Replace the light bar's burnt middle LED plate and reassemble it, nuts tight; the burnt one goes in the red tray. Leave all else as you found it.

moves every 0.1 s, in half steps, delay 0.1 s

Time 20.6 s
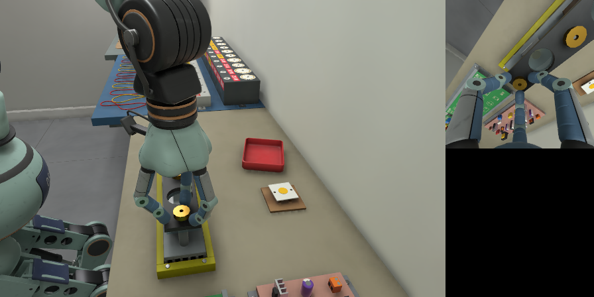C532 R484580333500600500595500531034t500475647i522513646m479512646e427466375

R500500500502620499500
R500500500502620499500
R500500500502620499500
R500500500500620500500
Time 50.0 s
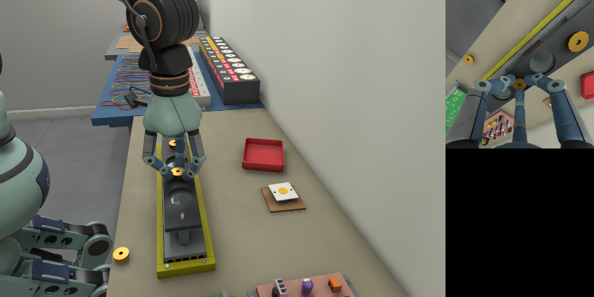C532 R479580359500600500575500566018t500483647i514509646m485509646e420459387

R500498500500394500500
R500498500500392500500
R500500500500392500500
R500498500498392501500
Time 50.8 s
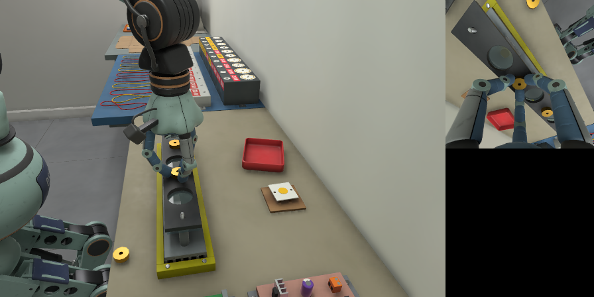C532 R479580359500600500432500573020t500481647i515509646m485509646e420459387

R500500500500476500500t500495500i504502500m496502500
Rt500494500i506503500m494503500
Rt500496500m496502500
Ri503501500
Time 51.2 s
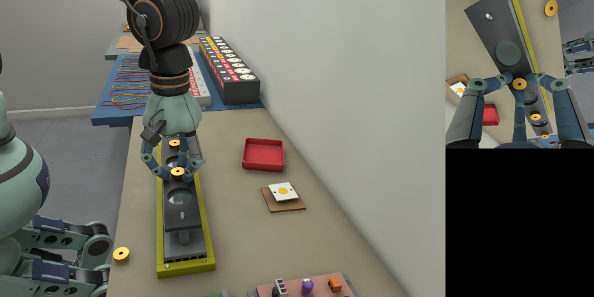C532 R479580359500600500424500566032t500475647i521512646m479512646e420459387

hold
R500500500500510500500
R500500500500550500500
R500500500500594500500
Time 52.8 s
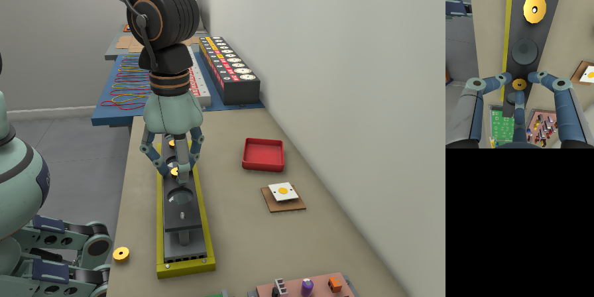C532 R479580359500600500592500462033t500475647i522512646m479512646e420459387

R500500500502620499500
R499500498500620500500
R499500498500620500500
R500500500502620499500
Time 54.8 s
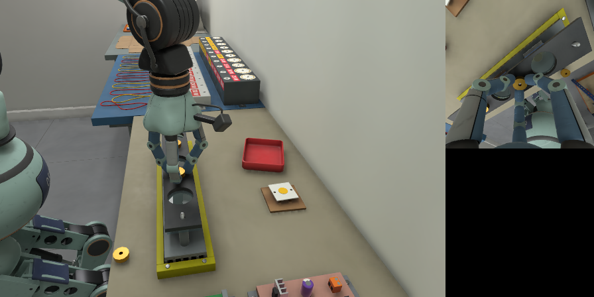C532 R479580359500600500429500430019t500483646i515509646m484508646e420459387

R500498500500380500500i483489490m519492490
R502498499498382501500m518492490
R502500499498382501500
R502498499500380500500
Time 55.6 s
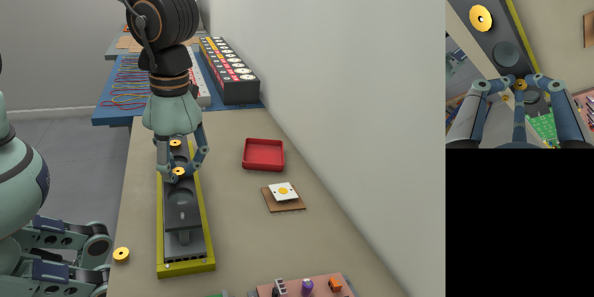C532 R479580359500600500577500437018t500483646i515509646m485508646e421459387

R501500502498382501500i483488489m519493490
R501498502498382501500
R501498502500382500500
R501500502500380500500
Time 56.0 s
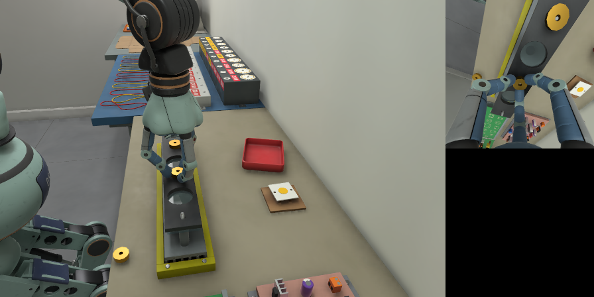C532 R479580359500600500598500521018t500483646i515509646m485508646e421459387

R501498502498384501500
R501498502498382501500
R499500503500382500500
R498498501500380500500
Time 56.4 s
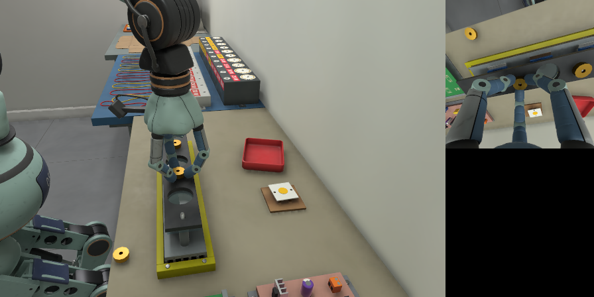C532 R479580359500600500536500593018t500483646i515509646m485508646e421459387

R498498501500380500500
R498500501498380501500t500511495i487491493m514495493
R498498501498382501500t500504499i495497498m505498498
R498498501500390500500t500499500i501500500m499500500
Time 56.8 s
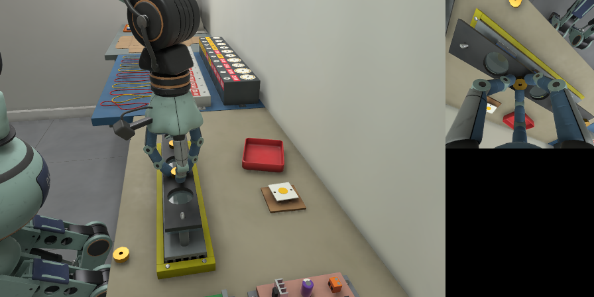C532 R479580359500600500449500586019t500483646i516509646m485509646e420459388

R498500501500430500500t500497500i503501500m497501500
Rt500495500i504502500m496503500
R500500500
Rt500497500
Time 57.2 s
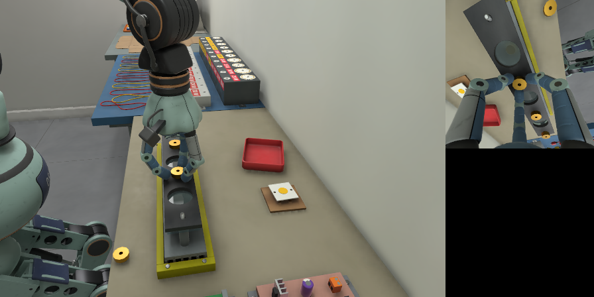C532 R479580359500600500426500567028t500478647i519511646m481511646e420459388

Rt500498500
Ri501501500m499501500
R500500500500508500500t500499500i501501500
R500500500500548500500t500499500
R500500500502594499500
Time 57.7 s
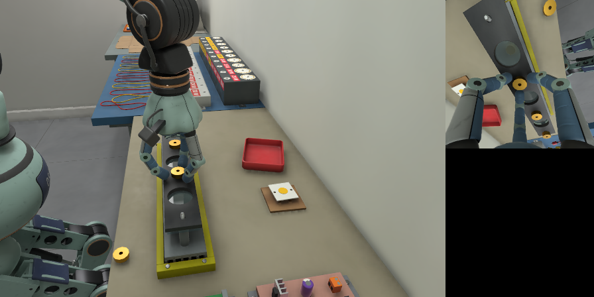C532 R479580359500600500431500572032t500476647i521512646m479512646e420459388

R500500500502614499500
R500500500502620499500m499500500
R500500500500616500500
R500500500500618500500
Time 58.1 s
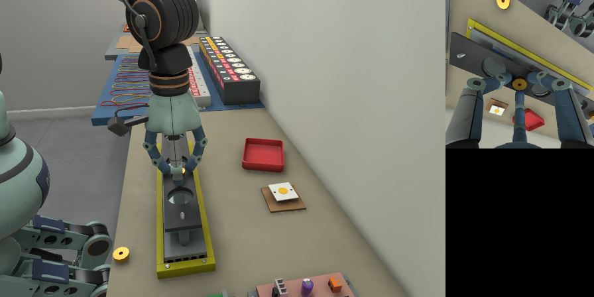C532 R479580359500600500507500600033t500475647i521512646m479512646e420459387

R500500500502620499500
R500500500502620499500
R500500500502618499500
R500500500502616499500
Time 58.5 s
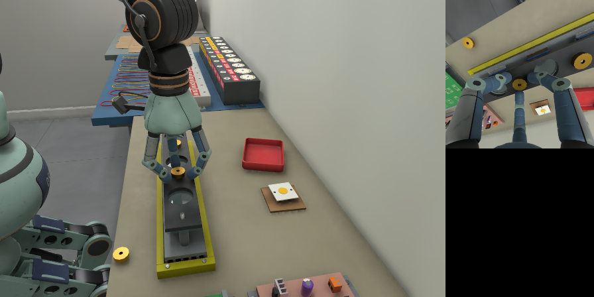C532 R479580359500600500583500556033t500475647i521512646m478512646e420459388

R500500500502618499500
R502500499502616499500
R502500499500618500500
R500500500501618502500
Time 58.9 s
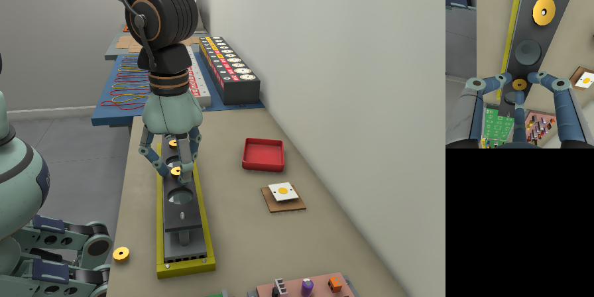C532 R479580359501600500596499472033t500475647i521512646m478512646e420459388

R500500500502620499500
R500500500502618499500
R500500500502618499500
R500500500500616500500
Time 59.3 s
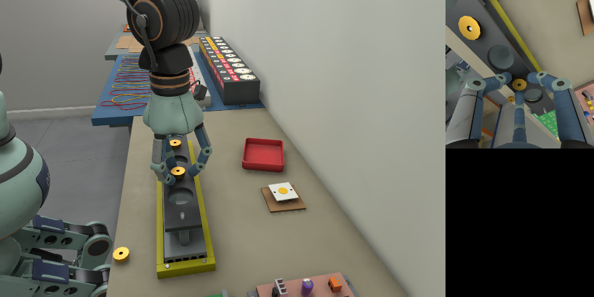C532 R479580359500600500538500407033t500475647i521512646m478512646e420459387

R500500500500618500500
R500500500502618499500
R500500500502618499500
R500500500500618500500
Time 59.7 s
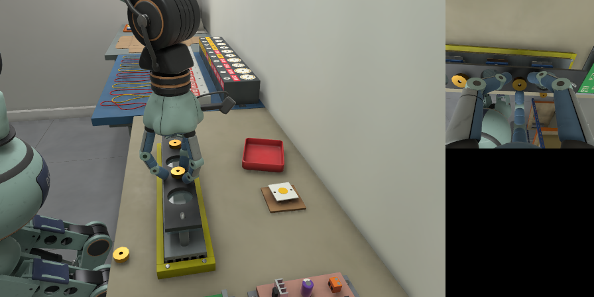C532 R480580359500600500462500407033t500475647i521512646m478512646e421459387

R500500500500618500500
R500500500500620500500t500505500i496498500m504498500
R500500500500618500500
R500500500500612500500t500505500
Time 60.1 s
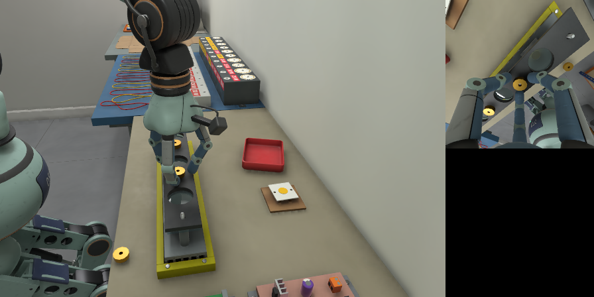C532 R479580359500600500402500482029t500478647i519511646m480511646e421460387

R500500500500570500500t500505500i496498500m504498500
R500500500500516500500t500505500i496498500m504498500
R498500501500454500500t500501500i496498500m504498500
R498500501500404500500t500503498i496498498m503498498
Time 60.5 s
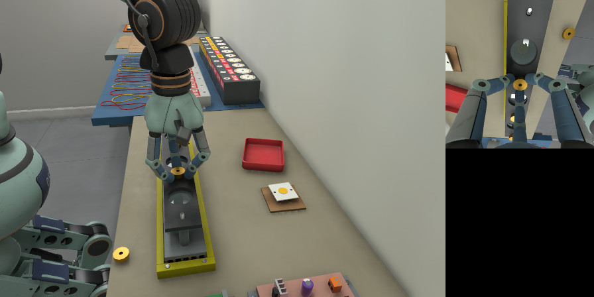C532 R480580359500600500402500522022t500482647i516510647m483510647e421460387

R500500500500384500500t500509495i490493494m511495494
R500500500500380500500t500516492i484490490m517492490
R500500500498380501500t500516492i483489489m519491489
R500500500498382501500t500515493m518491490
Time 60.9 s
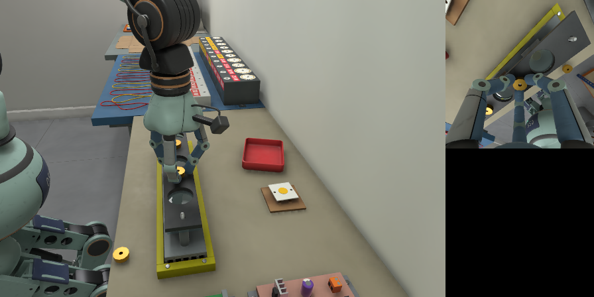C532 R479580359500600500416500446019t500483646i515509646m484508646e421459387

R499498498500382500500m518492490
R499498498500382500500
R499498498500384500500i484488490
R502498499500380500500
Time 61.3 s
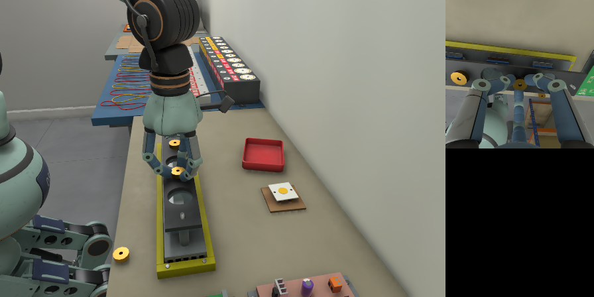C532 R479580359500600500501500400018t500483646i515509646m484507645e420459387

R502498499498382501500
R502498499497380499500
R502498499500384500500m518494491
R502498499500382500500
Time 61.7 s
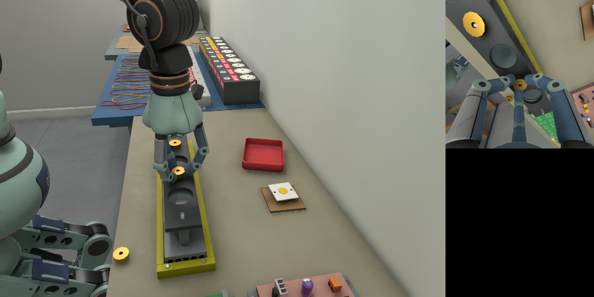C532 R479580359500600500578500438018t500483646i515509646m484507646e420459387

R502498499500384500500
R502498499498382501500
R502500499497380499500
R503498501500382500500
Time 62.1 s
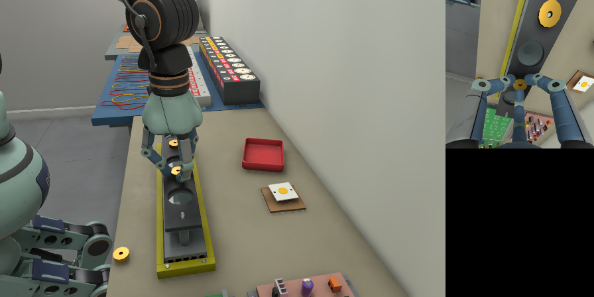C532 R479580359500600500599500511018t500483646i515509646m485508646e420459387

R503498501500384500500
R503500501498382501500
R501498502498380501500
R501498502500380500500
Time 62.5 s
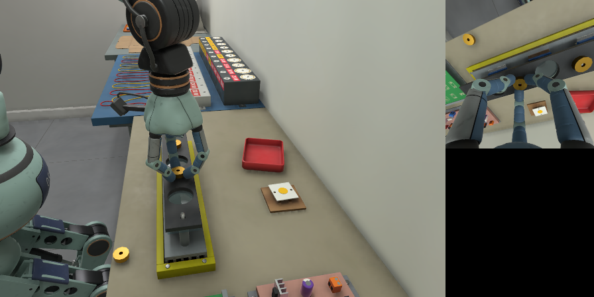C532 R479580359500600500555500584018t500483646i515509646m485508646e421459387

R500500500500384500500
R500500500500384500500t500511495i487491493m514496494
R501498502500380500500t500504499i495497498m505498498
R498498501500388500500t500499500i501500500m499500500
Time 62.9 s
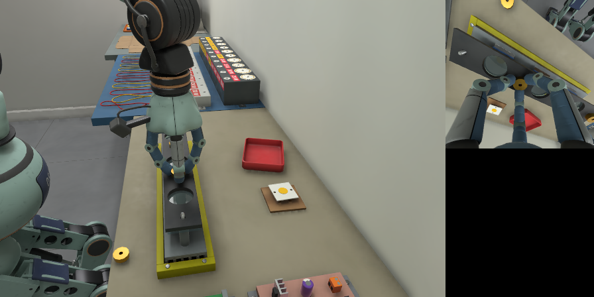C532 R479580359500600501469499595018t500483646i515509646m485508646e421460387

R498500501499432498500t500497500i502501500m497501500
R500500500499476498500t500495500i504502500m496502500
R500500500500496500500t500494500i505503500m496504500
hold
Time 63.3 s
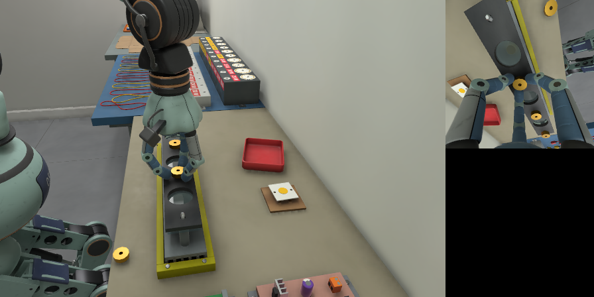C532 R479579359500600500425500566026t500479647i518510646m481509646e420459387

Rt500498500
hold
R500500500500502500500
R500500500498514501500
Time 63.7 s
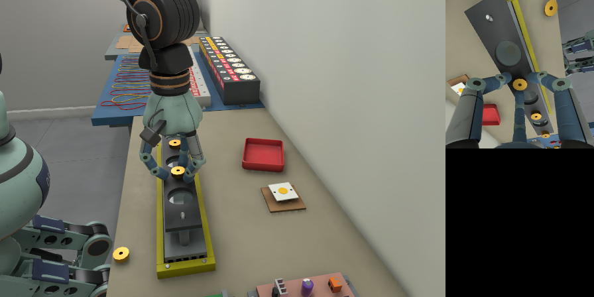C532 R479579359500600501425500567033t500475647i522512646m479512646e420459387

R500500500498532501500
R501500502500564500500
R500500500502592499500
R500500500502604499500
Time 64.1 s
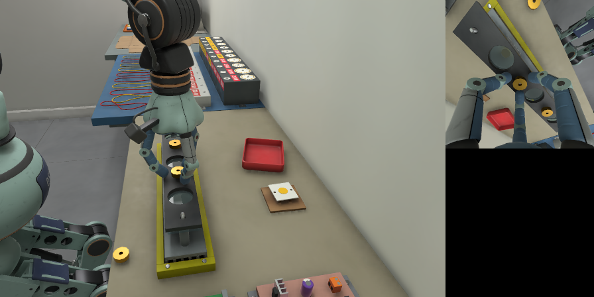C532 R479579359500600500462500592033t500475647i522512646m479512646e420459387

R500500500500608500500
R500500500500608500500
R500500500500606500500
R500500500502606499500
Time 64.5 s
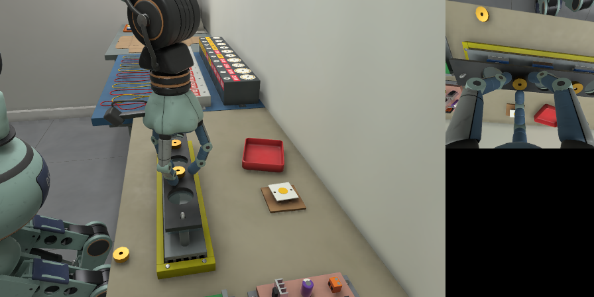C532 R479579359500600500532500595033t500475647i522513646m479512646e420459387

R500500500502608499500
R500500500502608499500
R500500500500606500500
R500500500500606500500
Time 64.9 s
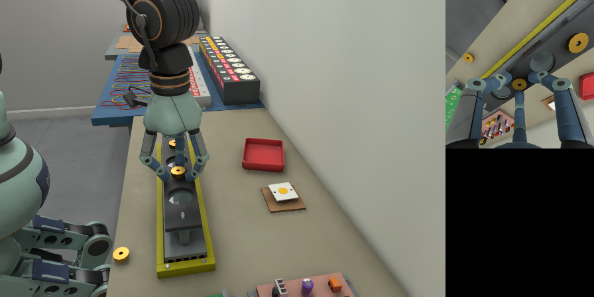C532 R479579359500600500594500533033t500475647i522513646m479512646e420459387

R500500500502608499500
R500500500502606499500
R500500500502606499500
R500500500502608499500
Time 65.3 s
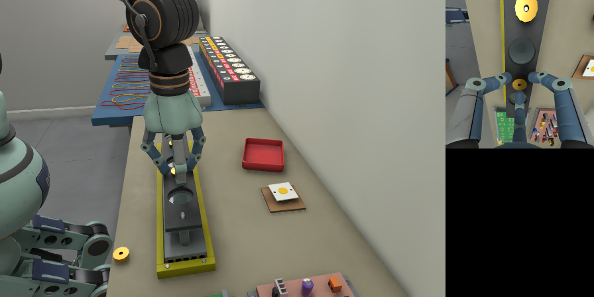C532 R479579359501600501589500455033t500475647i522513646m479512646e420459387

R500500500500610500500
R500500500500608500500
R500500500502606499500
R500500500502606499500
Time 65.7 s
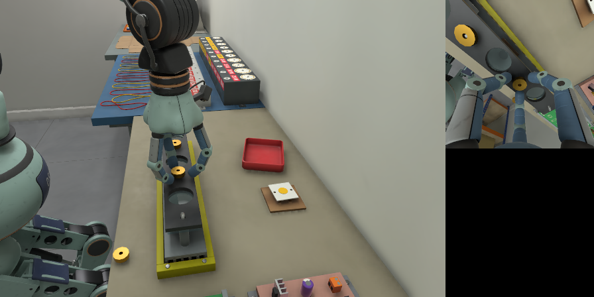C532 R479579359501600500528500404033t500475647i522513646m479512646e420459387

R500500500500606500500
R500500500500608500500
R500500500502606499500
R500500500502608499500
